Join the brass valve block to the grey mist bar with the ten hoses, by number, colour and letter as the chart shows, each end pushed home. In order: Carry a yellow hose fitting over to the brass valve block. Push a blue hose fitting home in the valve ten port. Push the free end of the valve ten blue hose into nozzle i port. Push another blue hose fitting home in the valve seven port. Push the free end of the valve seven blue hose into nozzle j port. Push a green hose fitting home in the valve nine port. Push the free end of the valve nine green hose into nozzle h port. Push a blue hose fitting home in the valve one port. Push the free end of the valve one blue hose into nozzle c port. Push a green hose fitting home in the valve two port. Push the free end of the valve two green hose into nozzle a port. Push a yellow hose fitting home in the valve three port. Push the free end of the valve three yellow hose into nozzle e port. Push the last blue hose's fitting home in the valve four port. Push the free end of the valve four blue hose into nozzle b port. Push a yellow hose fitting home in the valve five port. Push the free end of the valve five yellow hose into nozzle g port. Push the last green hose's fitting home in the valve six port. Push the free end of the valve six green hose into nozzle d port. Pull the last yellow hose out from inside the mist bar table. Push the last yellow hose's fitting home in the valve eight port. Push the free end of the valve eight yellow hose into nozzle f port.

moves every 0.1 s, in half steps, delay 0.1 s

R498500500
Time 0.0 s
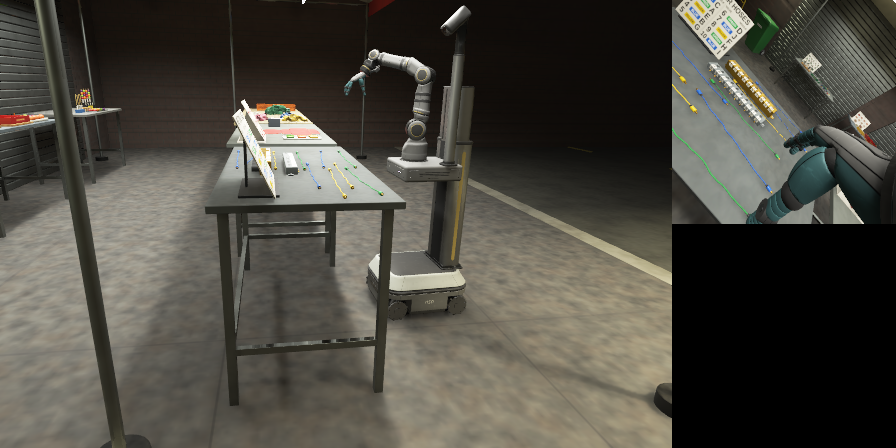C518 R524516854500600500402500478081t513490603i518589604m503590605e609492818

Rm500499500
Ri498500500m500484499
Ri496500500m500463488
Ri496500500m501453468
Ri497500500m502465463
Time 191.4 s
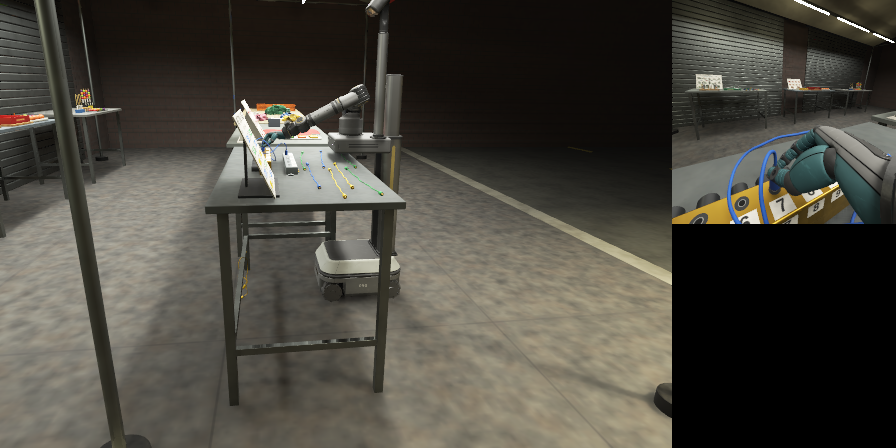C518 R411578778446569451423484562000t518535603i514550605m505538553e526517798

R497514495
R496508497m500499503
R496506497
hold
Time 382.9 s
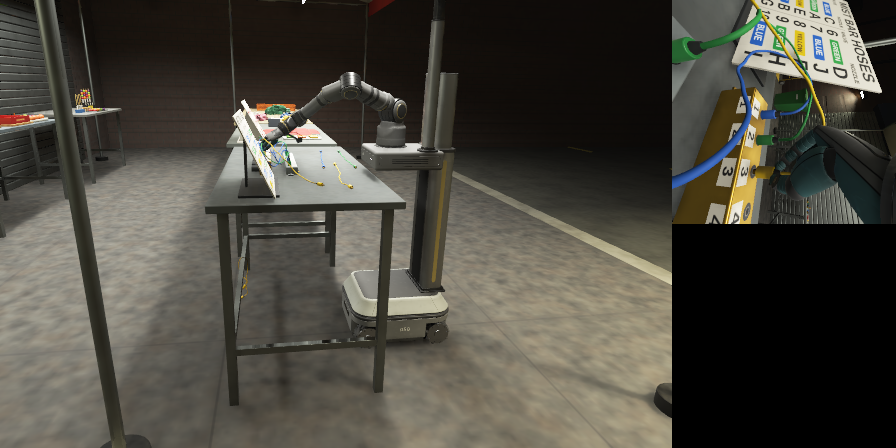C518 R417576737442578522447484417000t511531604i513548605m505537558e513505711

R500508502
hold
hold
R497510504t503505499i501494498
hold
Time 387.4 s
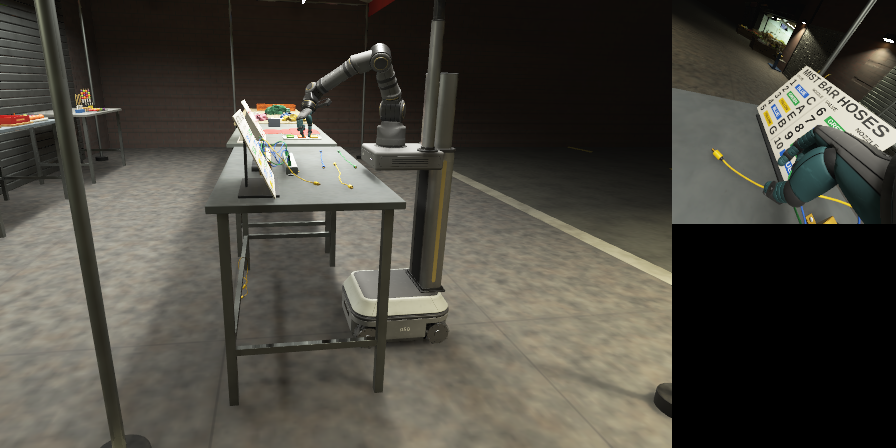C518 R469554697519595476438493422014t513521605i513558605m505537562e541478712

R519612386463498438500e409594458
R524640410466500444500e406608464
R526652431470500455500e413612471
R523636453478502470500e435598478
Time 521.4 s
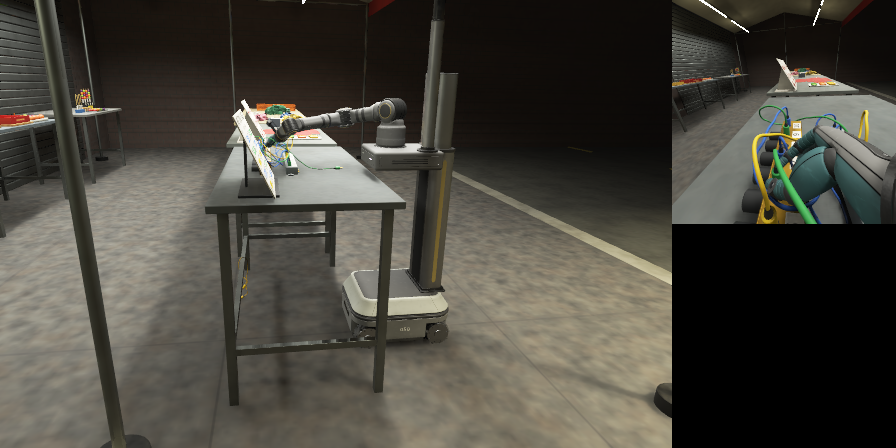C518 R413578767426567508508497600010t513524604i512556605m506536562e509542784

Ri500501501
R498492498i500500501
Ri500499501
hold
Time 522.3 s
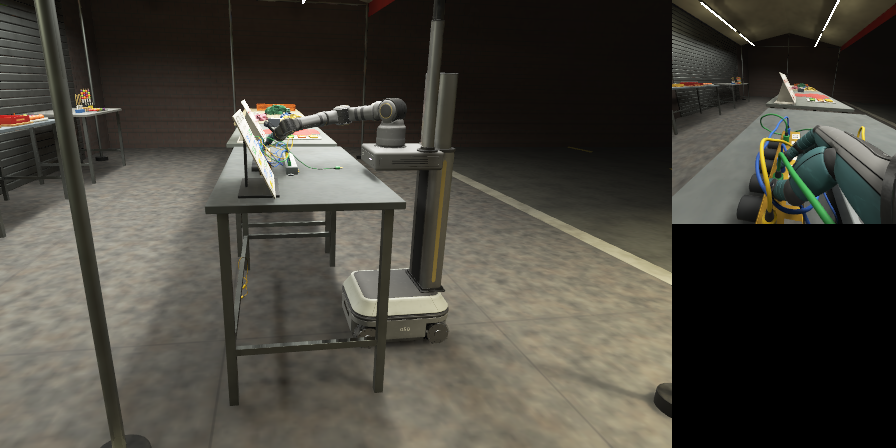C518 R412576767430570516508485598008t513524604i513553605m506536563e507539781

Rt500504500i500496500
Rt500506500
Rt501504499i501495499m500500499
Rt500502500i500499500
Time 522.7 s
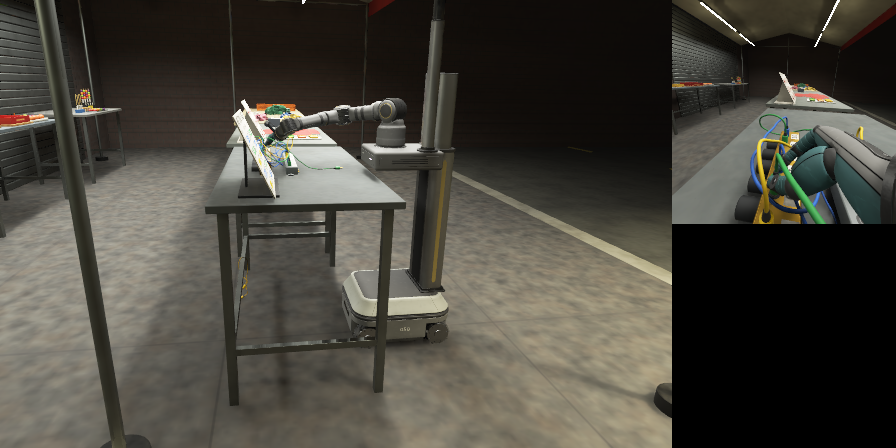C518 R413576767430570516508485599001t513529605i513549606m506536563e507539782

Rt500503499i500497499
Rt500504499i501496499m500500498
R500502500i501495499m500500497
R500506500t500504499
R500510500m500500498
R498512500m500500498e499510496
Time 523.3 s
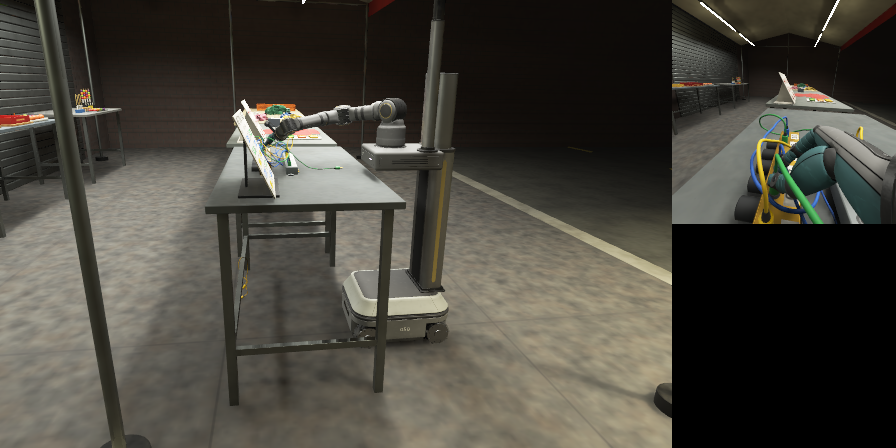C518 R413576767430570516508485599000t513530604i514547606m506537559e507539782

R498512500e499512496
R498510500500500498500t499503499i500497499
Rt498502500m500500501
Ri500498499
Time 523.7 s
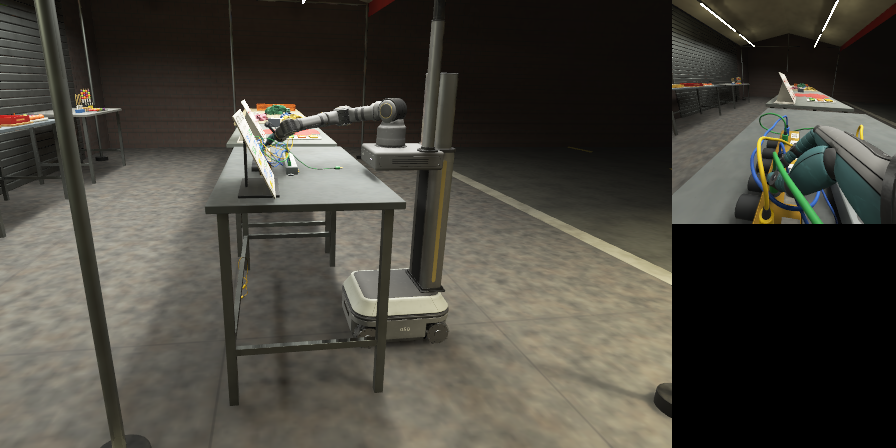C518 R413576767430569516508485598000t515530604i514547606m506537558e507540781

Rm500500502
hold
Rt497501499
hold
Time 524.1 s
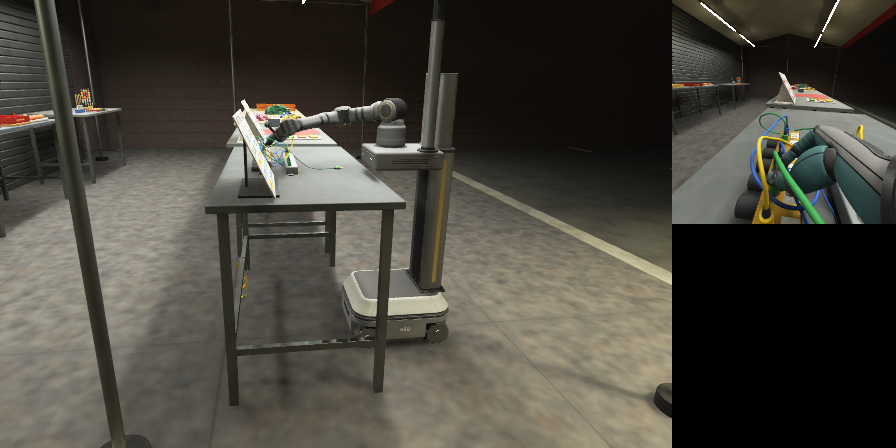C518 R413577767430570517508484598000t515531604i513548606m506537560e507540781

R498510502
R498514502t498504499i501494498
R498516500t498509498i501490497m500500499
R498520500t499514495i503485494m500500497
R498522498t498515494i503483493
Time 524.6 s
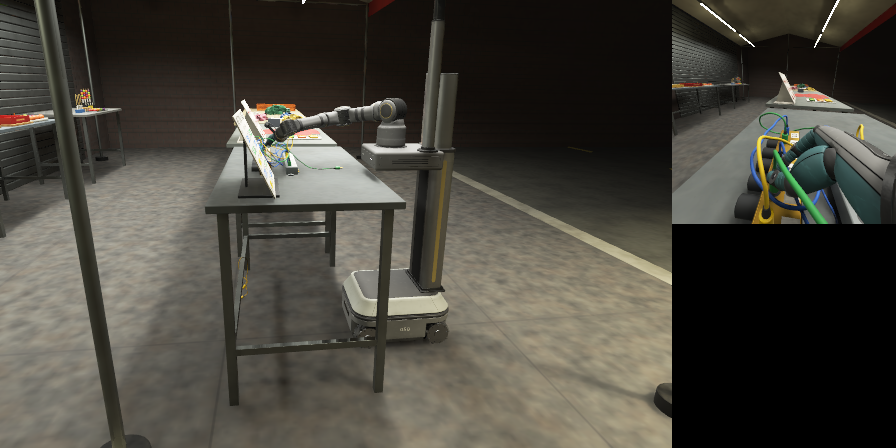C518 R413577767430569517508484598000t516532604i513547606m506537559e507541781

R498524498t497510496i502486495m500500497
R498524498t495506498i499489496m500500497
R496524497t496505498i499491496
Rt496503499i499492497m500501498
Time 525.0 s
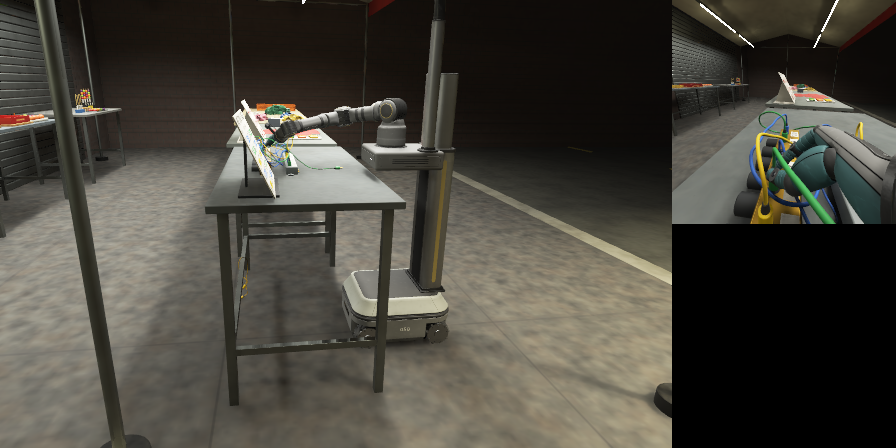C518 R413578767430569517508484598000t517533604i515548606m506537555e507541781

R496510499t496503499i500494498m500501500
R496502501t496505499i500491498
R496500501i501491497m500500502
hold
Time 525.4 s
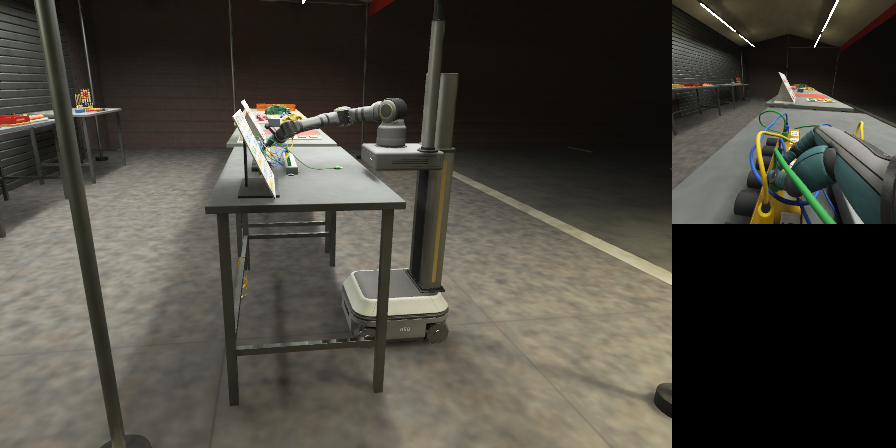C518 R413578767430569517508484598000t516532604i513548606m506538555e507541781

Rt498506498
Rt498507498i501491497
Rt498505498i501493498m500500499
Rt498503499i501494498
Rt498502499i501495498m500499500
Rt498501500i501496499m500499502e494478497
Rm500499503e491450495
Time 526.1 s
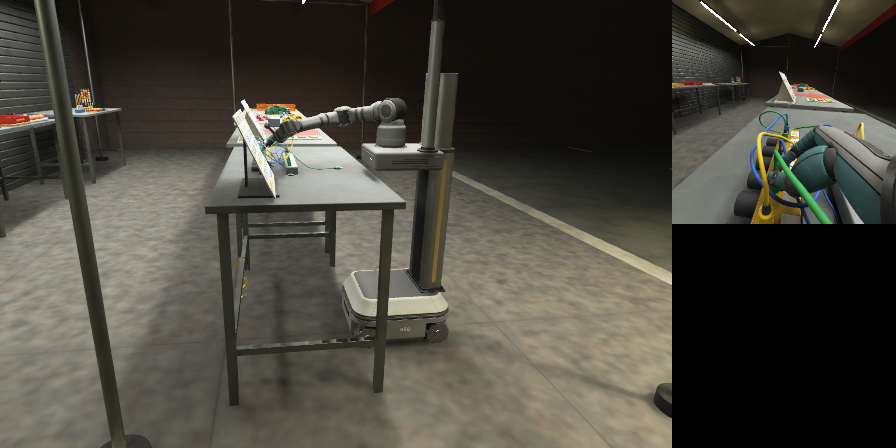C518 R413578767430570517508484598000t515531604i513548606m506537556e507541781

Rt498505499i501493498e485426490
R498506500m500501500
R498506500t498503499i501494498e486414474
R498504500t499501499i501497499m500500499e488416470
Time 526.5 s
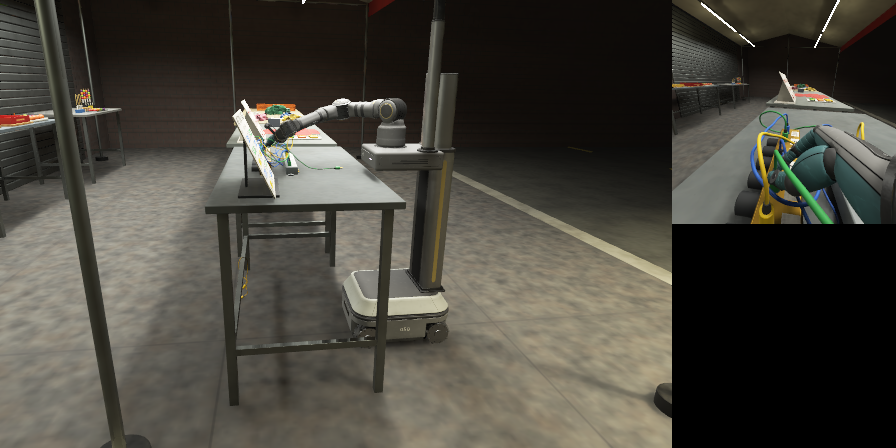C518 R413578767430570517508484598000t515532604i513548606m506537558e505533780

R500500500t499500500i500499500m500499501e488432472
R500498502t500499500i500501500e494460483
R502496502t500498501e499480494
R502496500t500497500i500502499e500490498
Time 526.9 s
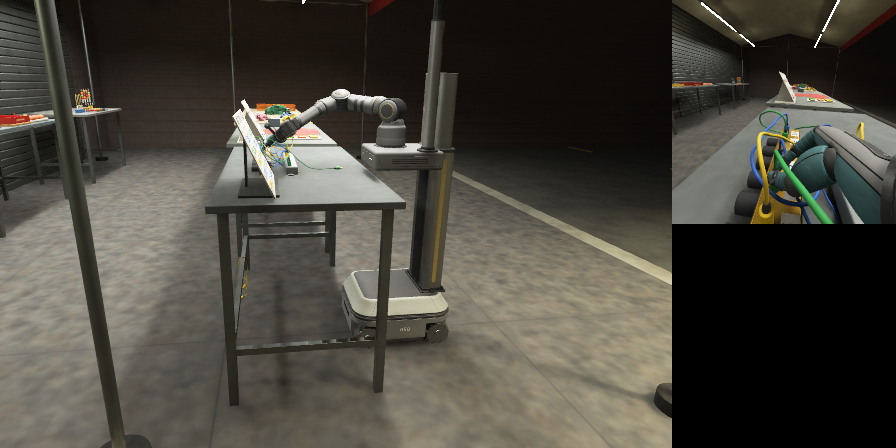C518 R413578767430570517508484598000t516532604i514549606m506536558e504522777

R502494500t499497500i499503500e502496502
R506492499t499492500i499507500m500500501
R515484496t498492500i499508500m500500502
R525468494500496500500i500505500
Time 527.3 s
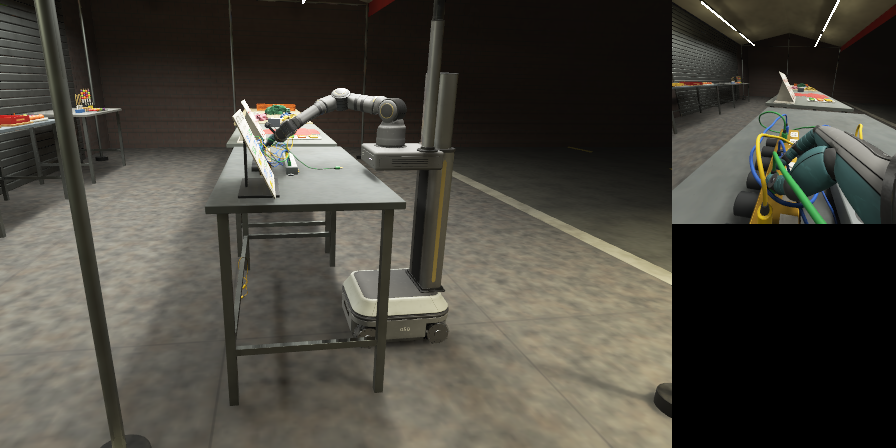C518 R414577767431570516508484598004t515528604i513552606m506536558e504521777

R544436490500484498500t498497500m499500502
R556412492500468498500i500501500m499500502
R562406493499452496500e592412576
R561418495499440496500
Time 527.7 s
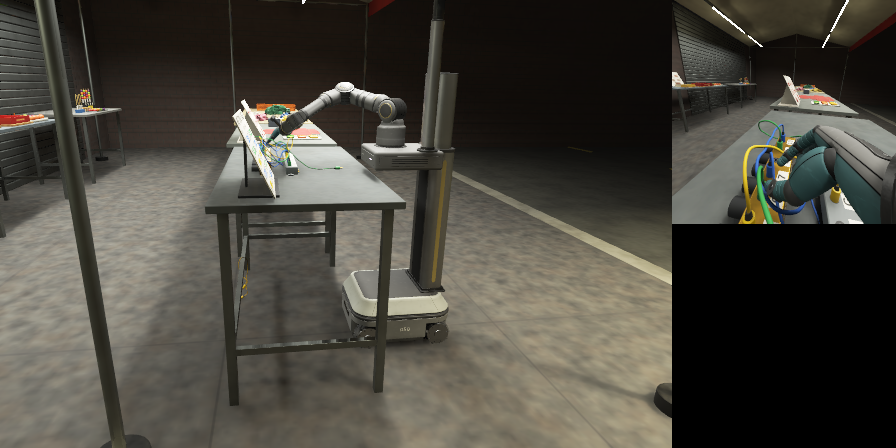C518 R420568766430570510499484599012t513522604i513557606m505536561e509514781

R561436495499432494500t500499500
R561454495499428494500
R562468493499428494500e627456559
R560476493497428493500e626468551
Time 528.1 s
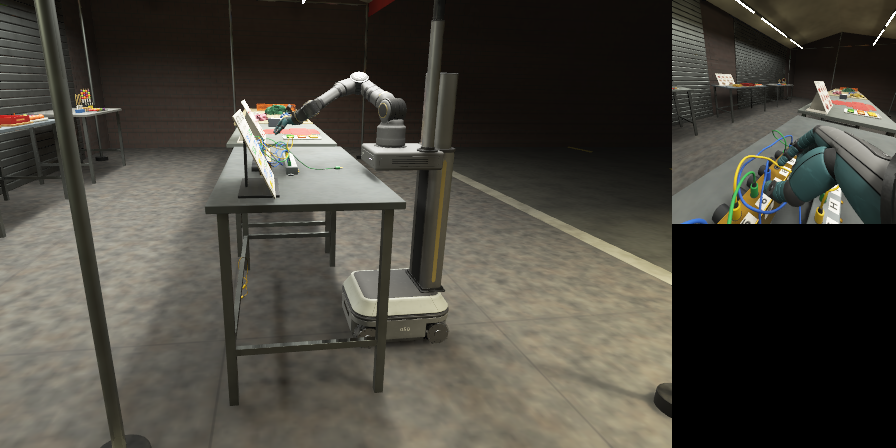C518 R429558764432572486465486592013t513521604i513558606m505536562e525502793

R560482493497426493500e621476540
R559486495497426493500e615476527
R559488495497426493500e606470510
R560492493497426493500
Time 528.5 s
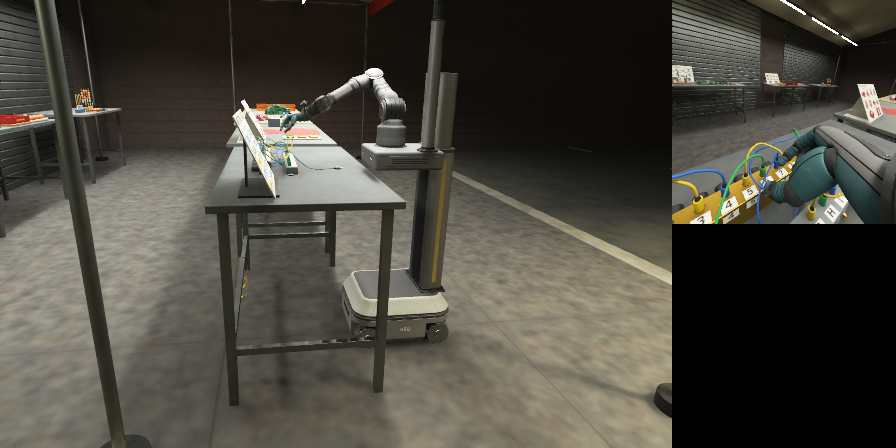C518 R439556763446574461433488573013t513521604i513558606m505536562e544497800

R558492492497426493500
R558494492497426495500
R555494494497428495500
R555494494497428495500
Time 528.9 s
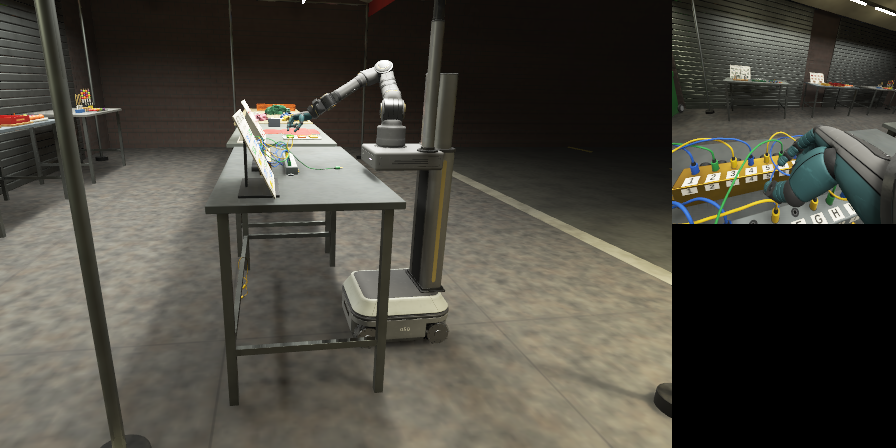C518 R449555761467576444410492542013t513521604i513558606m505536562e555489796

R555494494497428493500
R556494492497428493500
R558496492497426493500
R558498492497426491500
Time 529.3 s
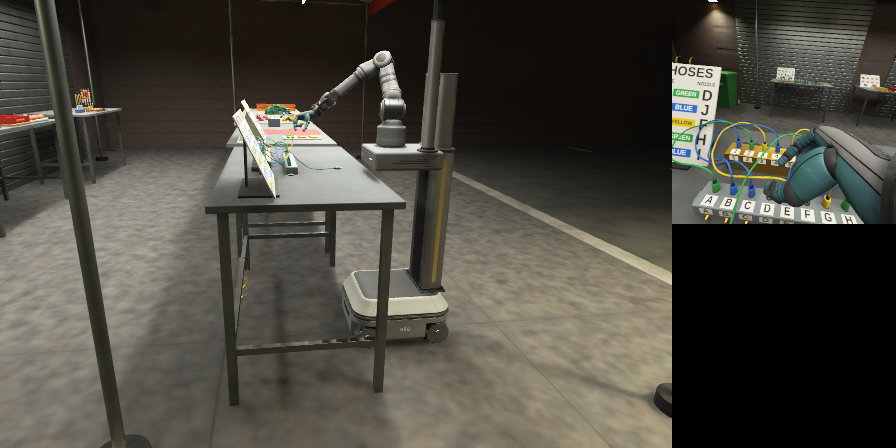C518 R458554759491575435400494506013t513521604i513558606m505536562e553479786

R558500490497426491500
R556502490499426492500
R556502488499428492500
R556500488499428492500
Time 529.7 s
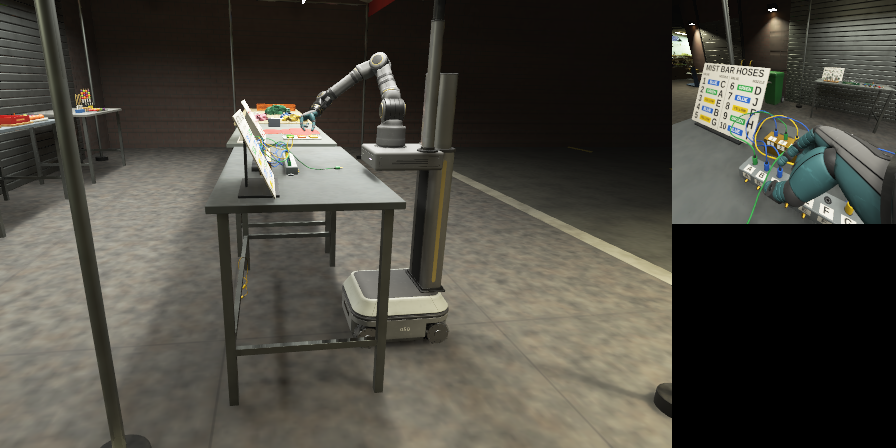C518 R467554758516575435404497473013t513521604i513558606m505536562e549481787

R555500484497428491500
R553506484497426491500
R545518481497426493500
R537532483499428494500
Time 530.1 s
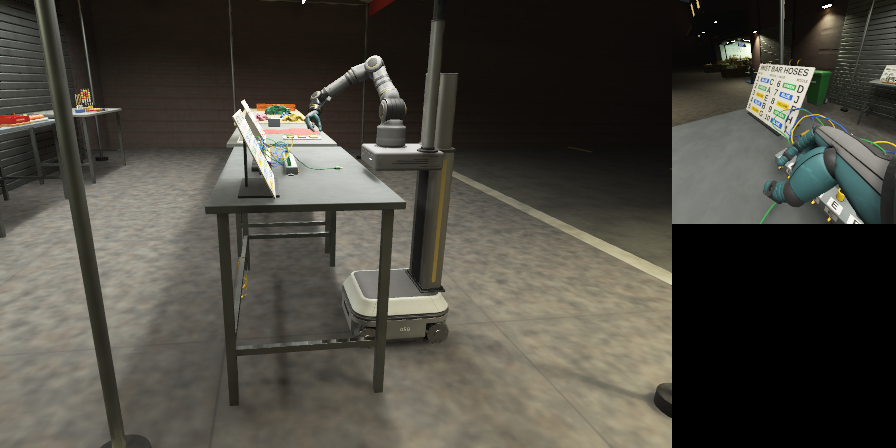C518 R476554756541573446421500439013t513521604i513558606m505536562e544484789

R527546484499428494500
R522554485499428494500
R518560487499428492500
R518564489499428494500
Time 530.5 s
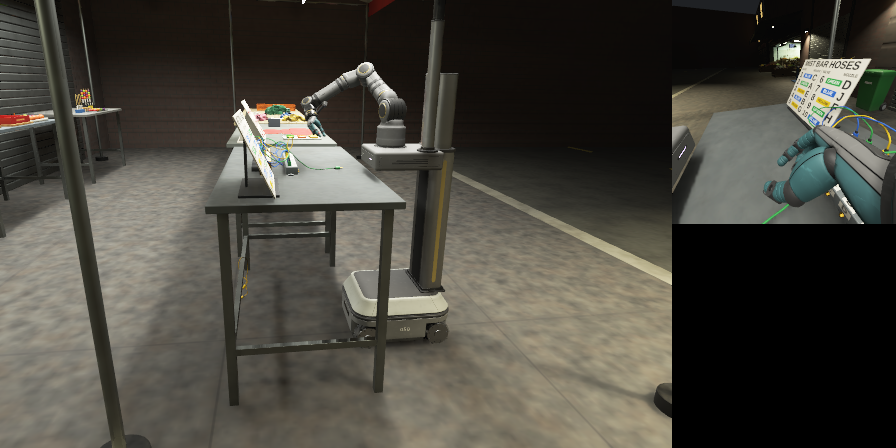C518 R483561754563571468453501412013t513521604i513558606m505536562e534492791

R516566488499428494500
R518574489499428494500
R522590487499428494500
R526602488499436494500
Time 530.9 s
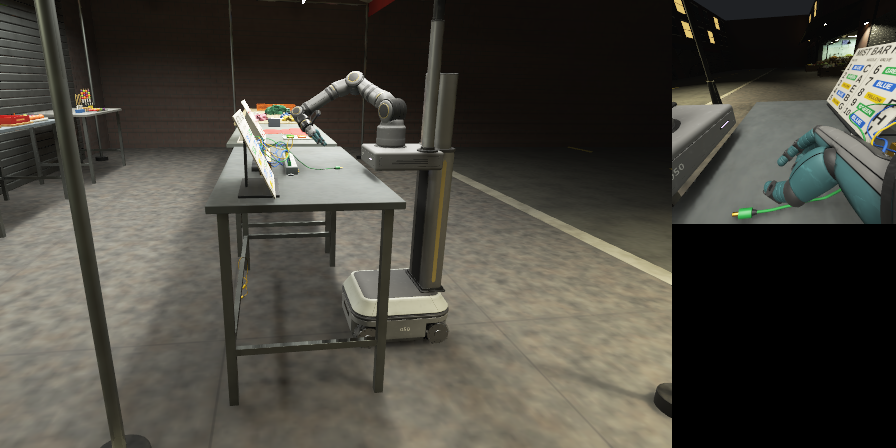C518 R486572753573568493490501401013t513521604i513558606m505536562e521502790

R526598490499452496500
R521582493498470498500
R517558496500486500500
R510538500
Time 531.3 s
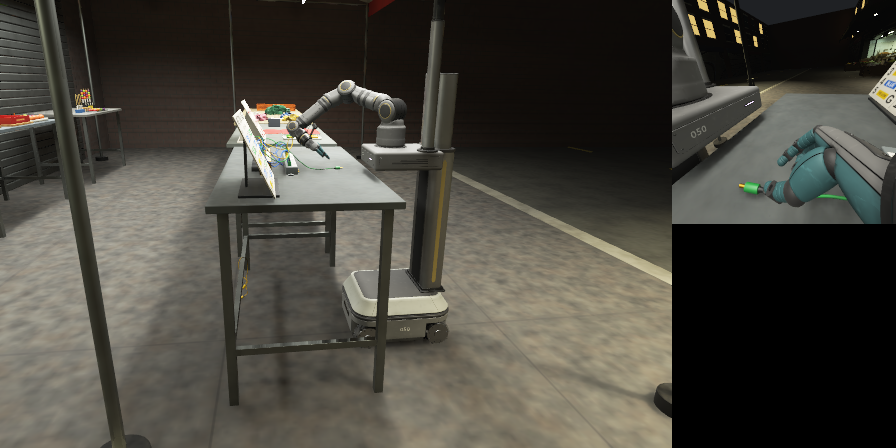C518 R489585752574566511514501401013t513521604i513558606m505536562e512512786

R506520499
hold
hold
hold
